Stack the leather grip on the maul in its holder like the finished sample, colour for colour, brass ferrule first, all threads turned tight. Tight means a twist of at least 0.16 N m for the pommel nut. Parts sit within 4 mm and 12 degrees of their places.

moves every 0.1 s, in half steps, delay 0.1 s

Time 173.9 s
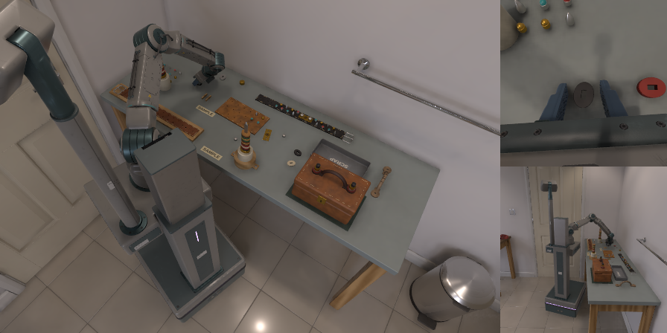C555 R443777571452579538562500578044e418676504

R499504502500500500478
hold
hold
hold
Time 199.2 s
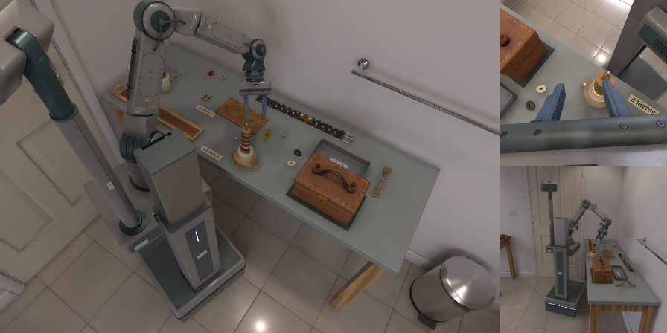C555 R514721456505579439400500491051e439632465

R566584495501494498500
R564588494501494498500
R562586494501494498500
R561586496500492500500
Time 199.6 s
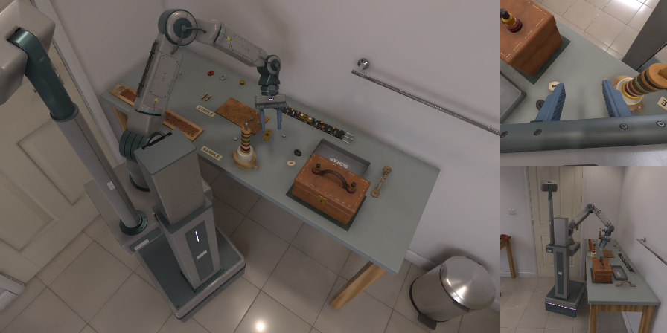C555 R529737454508579439401500487051e451643474

R561586496
R561586496500494500500
R559580495501494498500
R551570495501494498500
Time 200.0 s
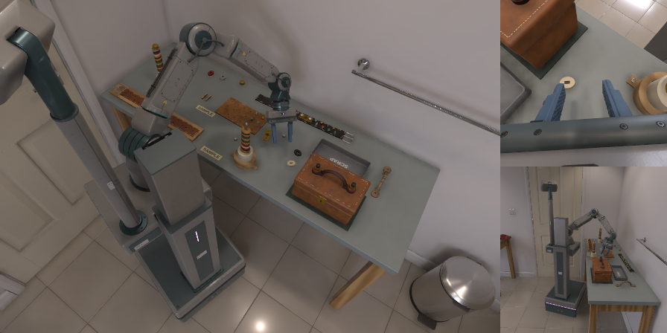C555 R542755453510579439401499483051e465657479

R538552498
R525534499
R511516499500498500500
hold
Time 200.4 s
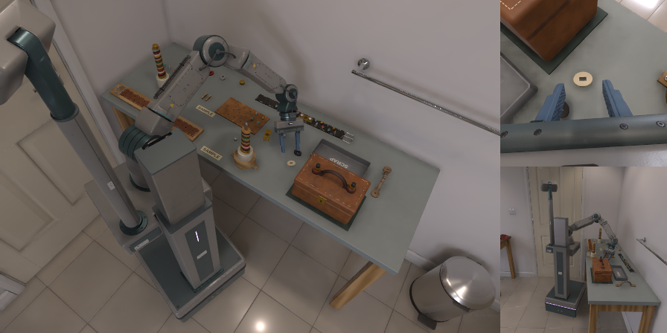C555 R550766453512579439402500481051e473667480

hold
R500498500
hold
hold
R502516484
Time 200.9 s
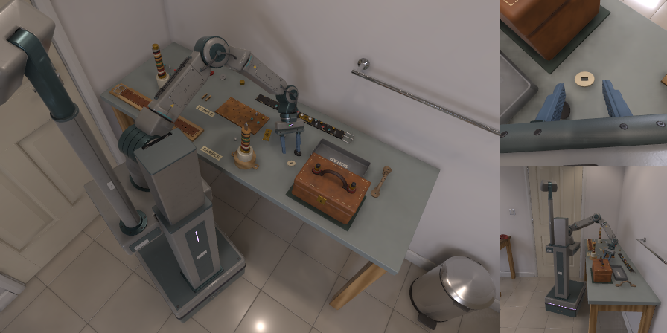C555 R550767453512579439402500480051e473668480

R506534471
R506546462
R507542467
R504534476
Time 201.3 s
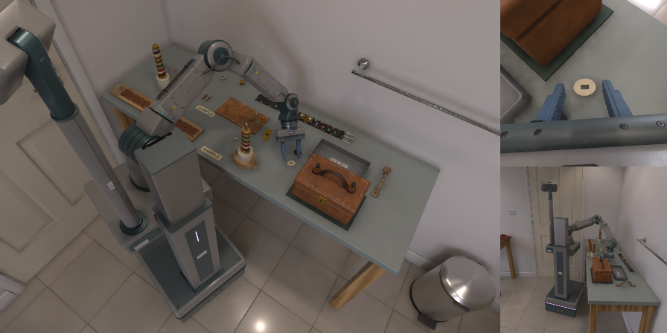C555 R551774447512579439402500480051e476670479

R501526488
R499514496
R500504500
R500500500502500501478
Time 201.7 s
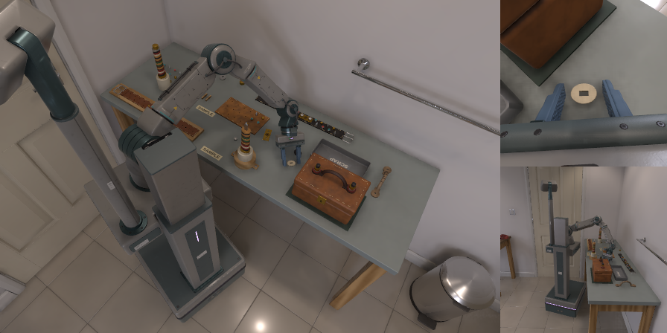C555 R552778445512579439402500480051e478674479

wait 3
R500500500500500500492
hold
hold
R498476506500500500490
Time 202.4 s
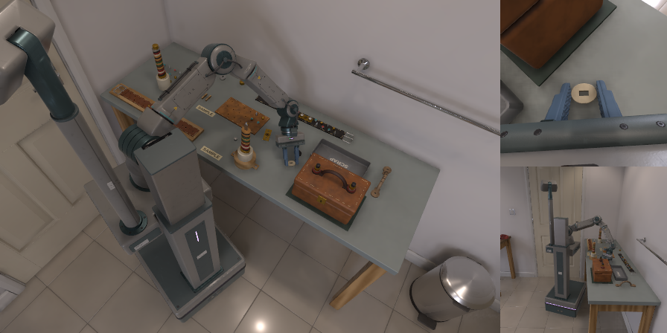C555 R552778445512579440402500480034e478673479

R495448511e476470504
R480424511501506498500e466452501
R461416506500516500500
R446408500500522500500
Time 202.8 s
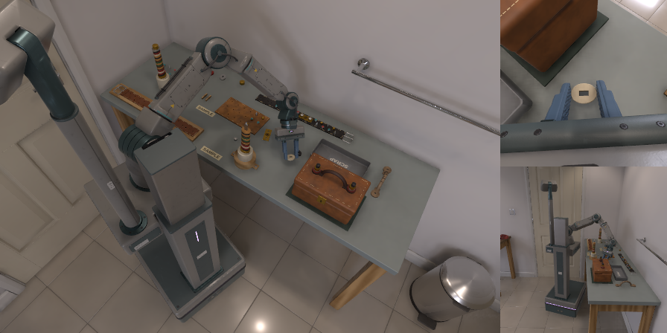C555 R549767446511579440401500483034e474668479

R437406495500526500500
R431404494498528499500
R429404493499530502500
R429404493499530502500
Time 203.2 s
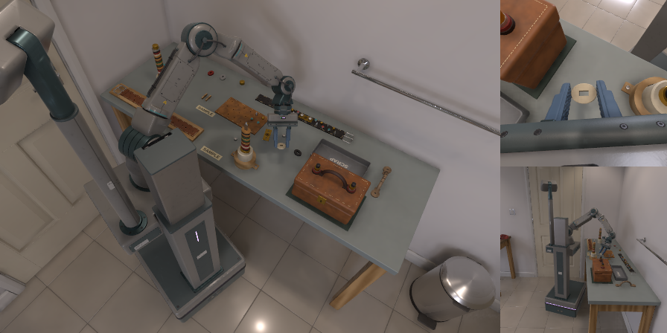C555 R536748446500579439400501501034e464654476

R431404494500530500500
R431404496498528499500
R431404494500528500500
R425412492499532502500
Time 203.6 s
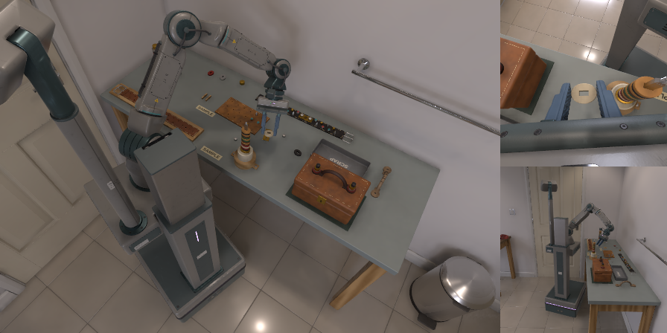C555 R522728445488579440402501521034e454641470

R421424493499534502500
R419454495498534501500
R422482496500532500500
R438498498500526500500
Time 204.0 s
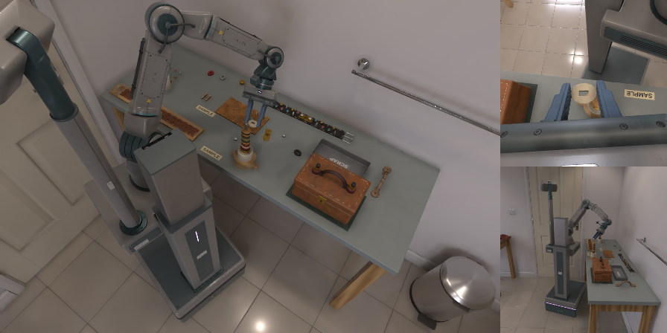C555 R506715444474579444409500542034e444631462

R459502499499518502500
R480502499
hold
hold
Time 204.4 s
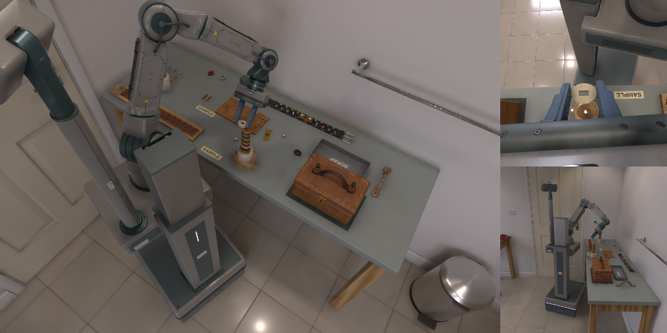C555 R499715443468579447414500552034e440628459

hold
R507504512
R514506525
R515508527
R513506520
